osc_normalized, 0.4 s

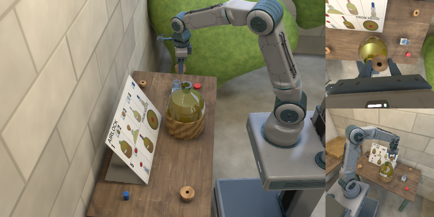R 466 -274 1042, 0 -1 -100, -1 -100 1, 47. Base. Camera 559 916 1952, -1 -72 -70, -100 3 -2

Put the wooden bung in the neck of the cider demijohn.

[-0.107, 0.236, 0.057, 0.000, 0.000, 0.000, 0.28, 0.000, 0.000, 0.000]
